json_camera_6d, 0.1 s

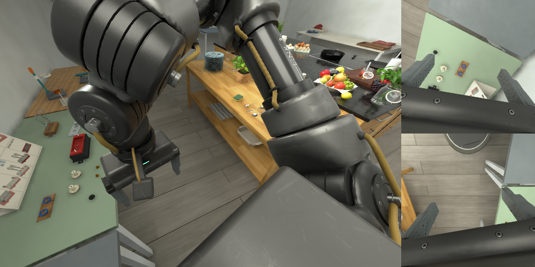R -107 113 337, 0 72 70, -79 43 -44, 110. L -566 186 304, 0 72 70, -79 43 -44, 110. Base. Head -38 44. Camera 736, 0 -72 -70
{"right": {"position": [-0.107, 0.113, 0.337], "rotation": [0.616, 0.548, -0.567, -0.788, 0.428, -0.442], "gripper": 0.110}, "left": {"position": [-0.566, 0.186, 0.304], "rotation": [0.616, 0.547, -0.567, -0.788, 0.429, -0.442], "gripper": 0.110}, "base": [0.000, 0.000, 0.000], "head": [-0.664, 0.769]}

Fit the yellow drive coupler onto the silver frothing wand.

{"right": {"position": [-0.107, 0.113, 0.336], "rotation": [0.616, 0.549, -0.565, -0.788, 0.428, -0.442], "gripper": 0.110}, "left": {"position": [-0.566, 0.187, 0.303], "rotation": [0.616, 0.548, -0.565, -0.788, 0.429, -0.442], "gripper": 0.110}, "base": [-0.001, 0.000, 0.029], "head": [-0.663, 0.770]}
